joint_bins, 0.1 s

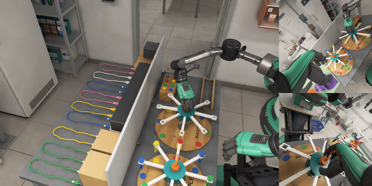R joints 96 33 -90 80 130 -85 -83, 458 -56 170, -2 3 -100, -63 78 3, 42, tips 15 18 124, 21 75 125, 4 75 125, -13 76 122, -27 78 110. L joints 106 103 -44 123 118 -100 10, 267 356 417, 0 0 -100, -94 35 0, 46, tips 15 -16 125, 21 -77 126, 4 -77 125, -12 -78 122, -28 -80 109. Torso joints 290. Base. Camera 451 790 1023, 22 -70 -68, -96 -29 -1

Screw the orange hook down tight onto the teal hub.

130 112 124 111 125 104 92 111 128 128 128 128 128 128 128 128 128 128 128 128 128 128 128 128 129 127 128 128 129 127 123 128 128 128 128 128 128 128 128 128 128 128 128 128 128 128 128 128 128 128
